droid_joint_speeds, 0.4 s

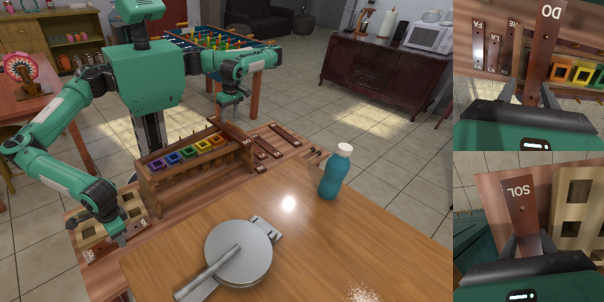R joints 72 47 -73 79 -103 90 -69, 680 -366 76, 0 0 -100, -99 -16 0, 48. L joints 101 50 -88 120 102 -95 75, 484 199 257, 0 0 -100, 7 -100 0, 54. Torso joints 552. Base. Camera 1243 -332 800, -65 44 -62, 55 83 2

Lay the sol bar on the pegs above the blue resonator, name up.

[0.30, 0.02, 0.10, 0.12, 0.15, 0.37, 0.03, 0.64, -0.14, 0.49, 0.00, 0.09, -0.15, 0.00, -0.47, 0.43, 0.000, 0.000, 0.000, 0.000]
